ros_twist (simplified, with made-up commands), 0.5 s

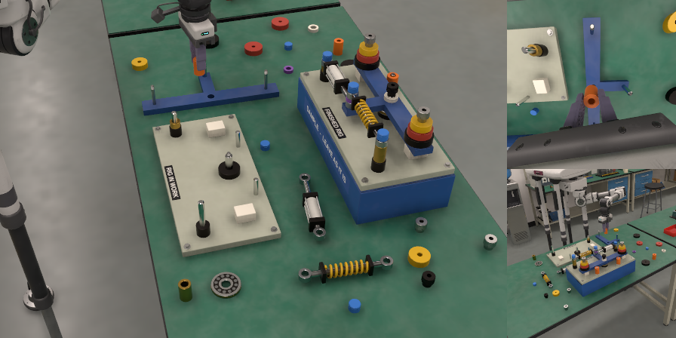R 624 -124 926, 0 0 -100, 10 100 0, 25. Base. Camera 58 -1385 1837, 36 64 -67, 87 -50 -1

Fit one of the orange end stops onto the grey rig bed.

twist: {linear: {x: -0.034, y: -0.237, z: 0.032}, angular: {x: 0.00, y: -0.01, z: -0.11}}
gripper: {position: 0.000}
cmd_vel: {linear: {x: 0.000, y: 0.000}, angular: {z: 0.000}}
